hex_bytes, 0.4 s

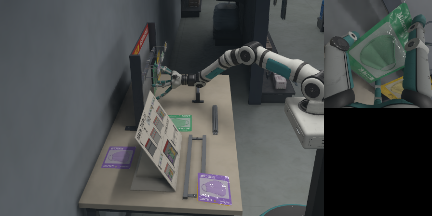R -75 895 1977, -99 -1 12, 12 -2 99, 138, tips 0 -77 147, 104 -33 137, 45 63 147, -46 62 147, -104 -34 136. Base. Camera 1057, -2 48 88, 100 5 0

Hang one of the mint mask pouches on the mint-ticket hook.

7FB8038038008008001BD8007D27F67CD81182F8158297FA7FB8117FF800800800800800800
